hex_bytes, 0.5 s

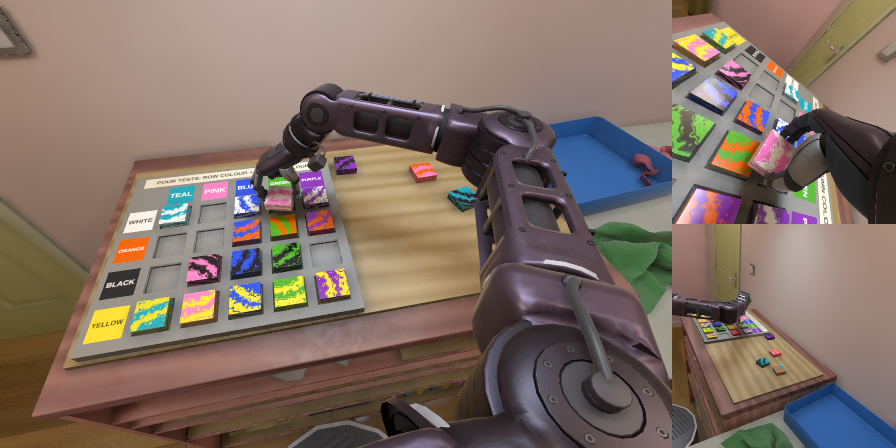R -114 410 426, 1 100 -1, -100 1 6, 46, tips 12 9 105, 20 68 105, 5 68 105, -8 36 47, -18 35 43. Base. Head -31 50. Camera 1376, 0 76 65, 100 0 0

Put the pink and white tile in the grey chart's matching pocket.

7F5D7C8917FC7F65D29A8800800800800800800800800800800800800800800800800800800800800
